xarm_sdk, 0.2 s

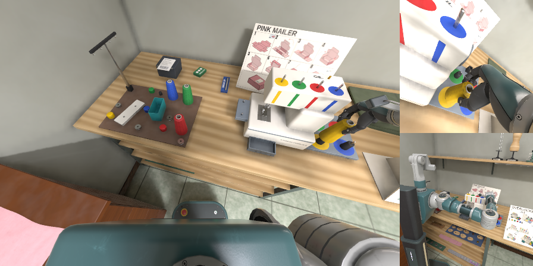R 389 -525 143, 0 0 -100, 93 -36 0, 36, tips 15 19 124, 24 70 125, 6 71 125, -10 43 56, -22 42 51. Base. Head 0 59. Camera 119 -6 541, 52 0 -86, 0 -100 0
arm.set_servo_cartesian([389.5, -525.1, 143.3, 179.9, 0.1, 69.2])
arm.set_gripper_position(317)
arm.move_thumb(15.3, 19.5, 124.4)
arm.move_index(24.0, 69.7, 125.4)
arm.move_middle(6.3, 70.8, 125.3)
arm.move_ring(-9.8, 42.9, 55.7)
arm.move_little(-21.8, 41.6, 51.1)
base.move(0.0, 0.0, 0.0)
head.move(-0.1, 58.8)

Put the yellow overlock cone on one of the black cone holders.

arm.set_servo_cartesian([388.9, -525.4, 124.8, 179.8, 0.1, 69.1])
arm.set_gripper_position(188)
arm.move_thumb(16.8, 35.5, 121.3)
arm.move_index(22.9, 62.4, 123.6)
arm.move_middle(6.1, 64.4, 123.3)
arm.move_ring(-10.1, 42.9, 55.6)
arm.move_little(-21.4, 41.4, 51.4)
